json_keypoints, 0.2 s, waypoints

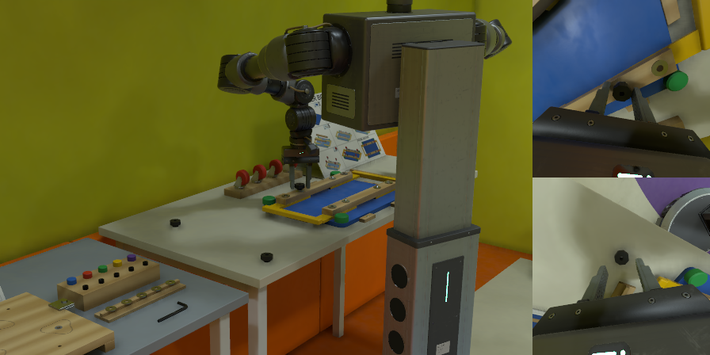R 416 -451 67, 0 0 -100, -84 54 0, 50. L 440 33 63, 0 0 -100, 40 92 0, 38. Base. Camera -1431 1272 727, 83 -49 -28, -51 -86 0
{"right": {"points": [416.6, -451.6, 186.9, 445.8, -469.8, 66.8, 386.9, -432.5, 67.0]}, "left": {"points": [440.6, 33.2, 182.8, 451.9, 59.9, 62.8, 428.8, 6.4, 62.8]}, "base": [0.0, 0.0, 0.000]}

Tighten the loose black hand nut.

{"right": {"points": [416.5, -451.5, 187.0, 445.7, -469.7, 66.9, 386.9, -432.4, 67.1]}, "left": {"points": [440.8, 33.9, 182.9, 459.0, 46.7, 62.9, 422.2, 21.7, 62.9]}}
